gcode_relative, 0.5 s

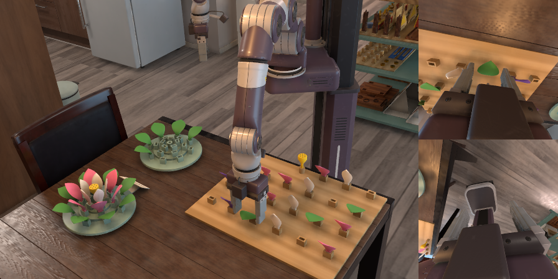R 322 -136 212, 0 0 -100, 0 -100 0, 94. L 202 598 61, -1 0 -100, 79 -61 -1, 62. Base. Camera 239 1498 872, 5 -84 -54, -100 -1 -7

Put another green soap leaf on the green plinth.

T2 G91 G1 X0.1 Y0.0 Z-4.9 A0.4 B0.1 C0.0 S22.4
